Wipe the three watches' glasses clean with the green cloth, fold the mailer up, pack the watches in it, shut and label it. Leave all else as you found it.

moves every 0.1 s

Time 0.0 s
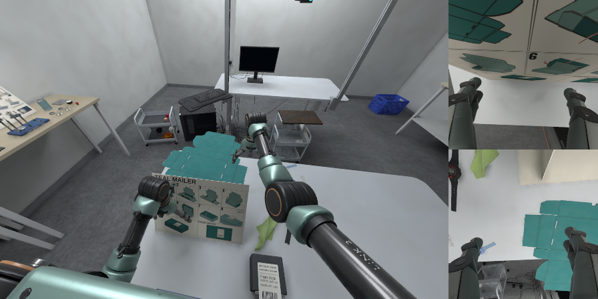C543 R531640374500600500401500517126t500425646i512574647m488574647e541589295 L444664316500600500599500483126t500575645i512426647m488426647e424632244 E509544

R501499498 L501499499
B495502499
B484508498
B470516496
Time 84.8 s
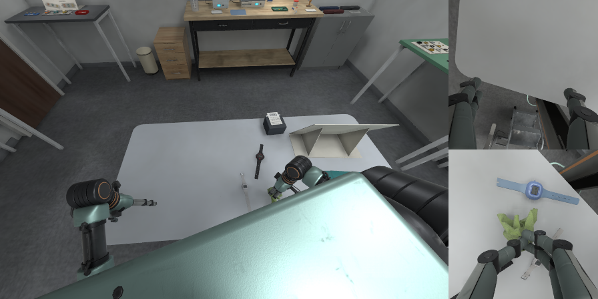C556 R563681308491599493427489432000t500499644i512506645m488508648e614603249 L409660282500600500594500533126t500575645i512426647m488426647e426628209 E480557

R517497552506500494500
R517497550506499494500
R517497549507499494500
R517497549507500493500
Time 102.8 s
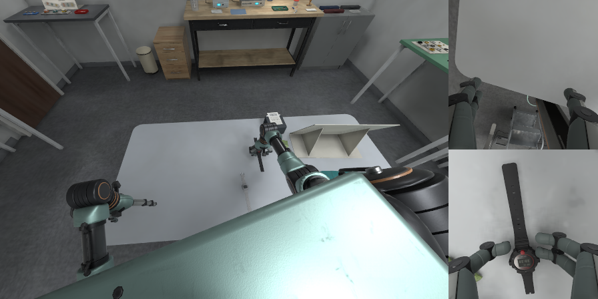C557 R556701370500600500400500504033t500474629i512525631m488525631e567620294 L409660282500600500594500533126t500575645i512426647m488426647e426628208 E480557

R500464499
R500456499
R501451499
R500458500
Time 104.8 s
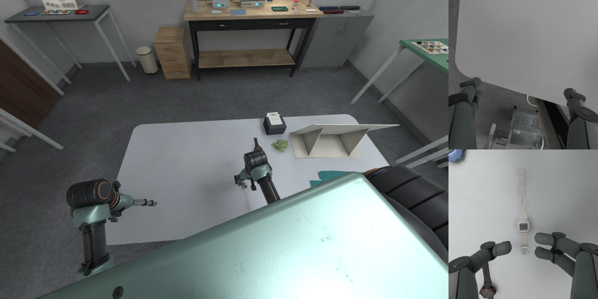C556 R530683319500600500401500488032t500475629i512524631m488524631e556629245 L410660282500600500594500533126t500575645i512426647m488426647e426628209 E480557

R500500499
hold
hold
hold
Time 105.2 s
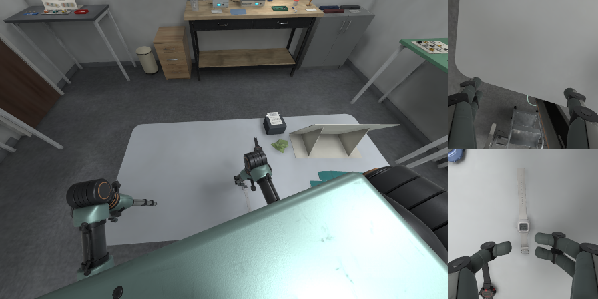C557 R530684319500600500401500488032t500475629i512524631m488524631e555629244 L409660282500600500594500533126t500575645i512426647m488426647e426628209 E480557

R501514490
R503529481
R504536477
R504534480
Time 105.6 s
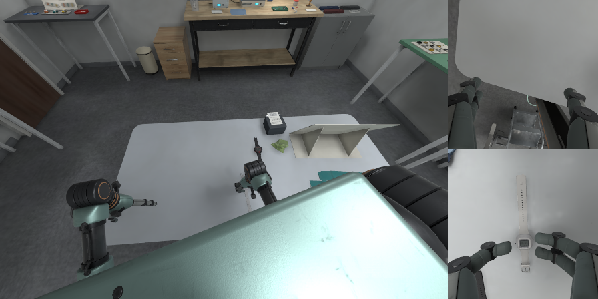C556 R531693313500600500401500488032t500475629i512524631m488524631e556628238 L410660282500600500594500533126t500575645i512426647m488426647e426628209 E480557

R502529488
R501524494
R500518499
R500514499
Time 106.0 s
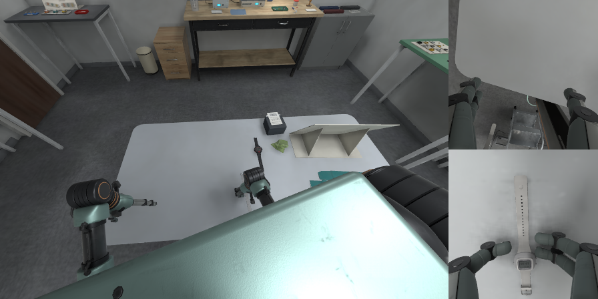C556 R531704311500600500401500488032t500475629i512524631m488524631e556627237 L409660282500600500594500533126t500575645i512426647m488426647e426628209 E480557

R500508500
hold
hold
Rt500503500i500496500m500496500
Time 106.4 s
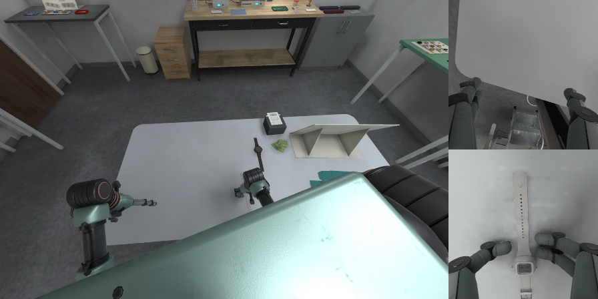C556 R531706311500600500401500488031t500475629i512524630m488524630e556627238 L409660282500600500594500533126t500575645i512426647m488426647e426628209 E480557

Rt500504500i500495500m500495500
Rt500504500i500495500m500495500
Rt500503500i500495500m500495500
Rt500503500i500495500m500495500
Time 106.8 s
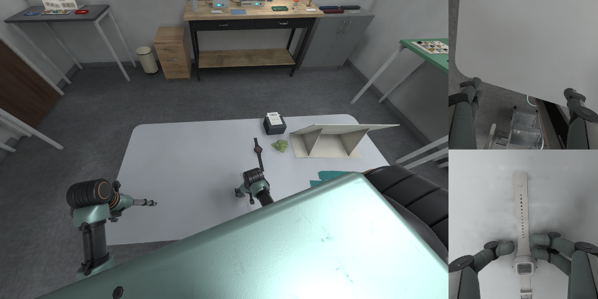C556 R531706311500600500401500488021t500479629i512517631m488518631e556627238 L409660282500600500594500533126t500575645i512426647m488426647e426628209 E480557

Rt500503500i500495500m500495500
Rt500503500i500495500m500495500
Rt500504500i500495500m500495500
Rt500499500i500495500m500500499
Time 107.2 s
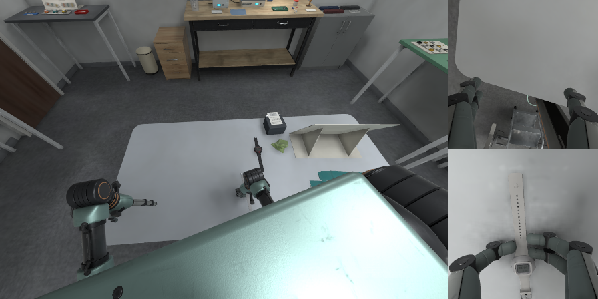C556 R531706311500600500401500488014t500482630i512512631m488514631e556627238 L409660282500600500594500533126t500575645i512426647m488426647e426628209 E480557

Ri500495500m500500499
Rt500501499i500500499m500499499
Rt500504498i500500499m500498499
Rt500505498i500499499m500497499
